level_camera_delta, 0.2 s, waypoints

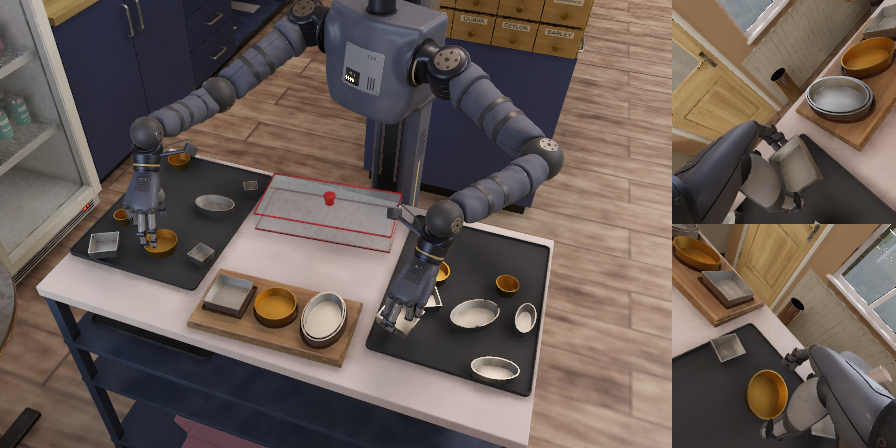R -405 969 1034, 0 100 0, -7 0 -100, 88, tips 15 -5 124, 24 98 125, 6 98 125, -10 40 66, -22 39 60. L 151 967 784, 1 100 0, 59 0 81, 70, tips 15 -3 124, 24 -87 126, 6 -87 125, -10 -40 64, -21 -39 57. Base. Camera 1039, 1 68 74, 100 -2 0

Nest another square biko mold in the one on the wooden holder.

R499499499500500500501t500500500m500500500r500500500l500500500 L500494500500500500485t500490500i500506500m500508500r500500497l501499498 B500500500
